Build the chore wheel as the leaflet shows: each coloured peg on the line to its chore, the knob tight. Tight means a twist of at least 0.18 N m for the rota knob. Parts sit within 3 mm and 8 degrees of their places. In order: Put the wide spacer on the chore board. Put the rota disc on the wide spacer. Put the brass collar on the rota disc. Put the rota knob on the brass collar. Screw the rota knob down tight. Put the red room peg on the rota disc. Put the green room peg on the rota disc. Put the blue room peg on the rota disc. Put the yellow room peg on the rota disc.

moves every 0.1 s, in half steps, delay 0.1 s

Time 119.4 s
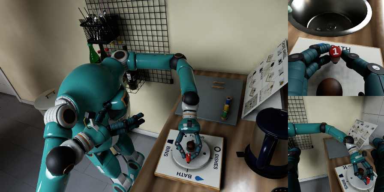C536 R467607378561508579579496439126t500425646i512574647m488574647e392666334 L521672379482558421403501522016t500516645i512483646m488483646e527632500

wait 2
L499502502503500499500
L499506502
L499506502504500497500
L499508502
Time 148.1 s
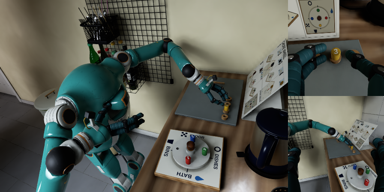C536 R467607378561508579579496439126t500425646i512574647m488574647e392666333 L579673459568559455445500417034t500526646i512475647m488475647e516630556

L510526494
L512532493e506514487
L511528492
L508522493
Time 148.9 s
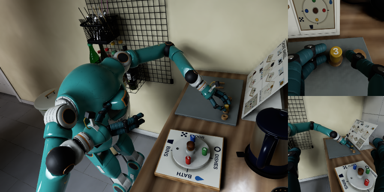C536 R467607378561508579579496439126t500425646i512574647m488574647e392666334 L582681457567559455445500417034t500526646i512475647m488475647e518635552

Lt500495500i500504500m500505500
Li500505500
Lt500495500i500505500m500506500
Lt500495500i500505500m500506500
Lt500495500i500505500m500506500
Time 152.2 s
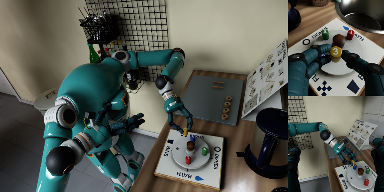C536 R467607378561508579579496439126t500425646i512574647m488574647e392666334 L519663405530559425407500463016t500517645i512484647m488484647e528633520

L457540464500510500500
L477536483500506500500
L492522494
L498506499
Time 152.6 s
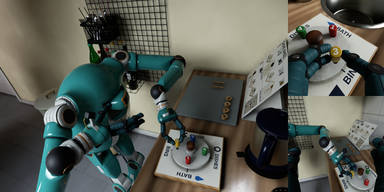C536 R467607378561508579579496439126t500425646i512574647m488574647e392666334 L511671398525559423405500469016t500517645i512484647m488484647e527640511

hold
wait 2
L500504500501500498500
L500506500504500497500
L498508499504500497500
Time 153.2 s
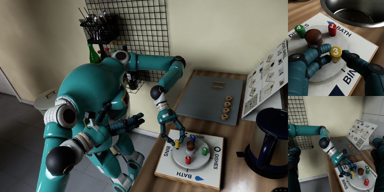C536 R467607378561508579579496439126t500425646i512574647m488574647e392666334 L511672398526559424405501469016t500517645i512484647m488484647e527641511

L498506499504500497500
L499508502e500494496
L499508502
L500510500
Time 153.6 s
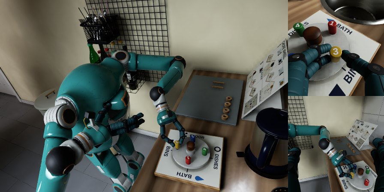C536 R467607378561508579579496439126t500425646i512574647m488574647e392666334 L511674398527560425405503469016t500517645i512484647m488484647e527640509

L500510500
L500508500
L498508499
L498510499
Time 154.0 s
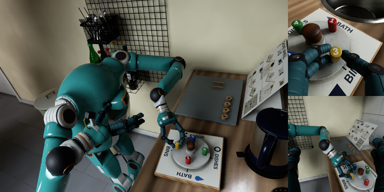C536 R467607378561508579579496439126t500425646i512574647m488574647e392666334 L511676398527560425405503469016t500517645i512484647m488484647e527641510

L500510500
hold
hold
Lt500494498i500505498m500505499
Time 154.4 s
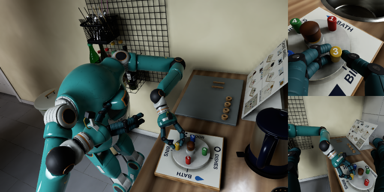C536 R467607378561508579579496439126t500425646i512574647m488574647e392666334 L511677398527560425405503469016t500517645i512484647m488484647e527643510

Lt500498499i500502499m500502499
Lt500501500i500499500m500499500
Lt500502500i500498500m500498500
Lt500503500i500497500m500497500
Lt500504500i500496500m500495500
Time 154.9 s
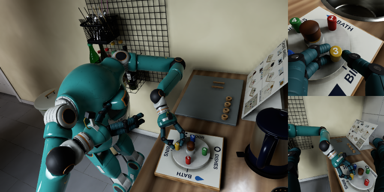C536 R467607378561508579579496439126t500425646i512574647m488574647e392666334 L511677398527560425405503469019t500519645i512482647m488483647e527643510

Lt500510500i500490500m500488500
Lm500487500
Li500494500m500492500
Lm500498500
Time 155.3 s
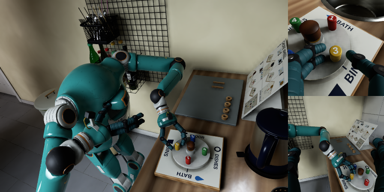C536 R467607378561508579579496439126t500425646i512574647m488574647e392666334 L511677398527560425405503469039t500528645i512473647m488471647e527643510

L500496500m500501500
L500480500m500502500
L499456502
L497430512
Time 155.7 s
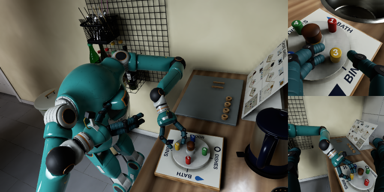C536 R467607378561508579579496439126t500425646i512574647m488574647e392666334 L511674398527560425405503469040t500529645i512472647m488471647e527642510

L493412523
L489408537
L486416544e502430532
L487434541e499444530
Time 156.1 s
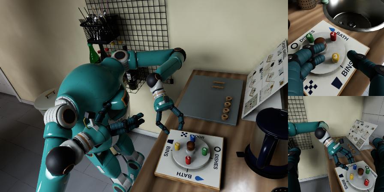C536 R467607378561508579579496439126t500425646i512574647m488574647e392666334 L509655404527560425405503469040t500529645i512472647m488472647e528630513

L490456531
L495478515
hold
hold
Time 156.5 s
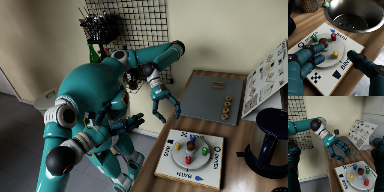C536 R467607378561508579579496439126t500425646i512574647m488574647e392666334 L507647410527560425405503469040t500529645i512472647m488472647e528621518

hold
hold
hold
hold
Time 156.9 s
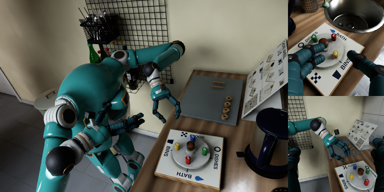C536 R467607378561508579579496439126t500425646i512574647m488574647e392666334 L507647410527560425405503469040t500529645i512472647m488472647e528621518

hold
hold
hold
hold
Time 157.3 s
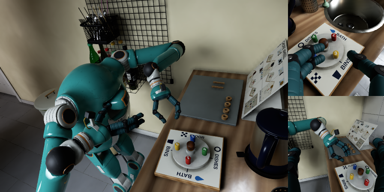C536 R467607378561508579579496439126t500425646i512574647m488574647e392666334 L507647410527560425405503469040t500529645i512472647m488472647e528621518

done
